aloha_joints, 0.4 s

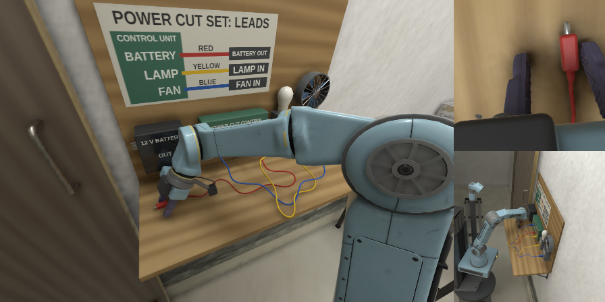R joints 17 17 70 106 -4 68 -96, 319 341 896, -26 42 -87, 85 52 0, 42. Torso joints 249. Base. Head 1 32. Camera 29 186 1259, 85 1 -53, 1 -100 0
[0.300, 0.292, 1.225, 1.855, -0.078, 1.194, -1.681, 0.58, 0.249, 0.000, 0.000, 0.000, 0.013, 0.563]

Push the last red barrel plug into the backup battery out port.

[0.300, 0.292, 1.225, 1.855, -0.078, 1.194, -1.681, 0.03, 0.249, 0.000, 0.000, 0.000, 0.013, 0.563]
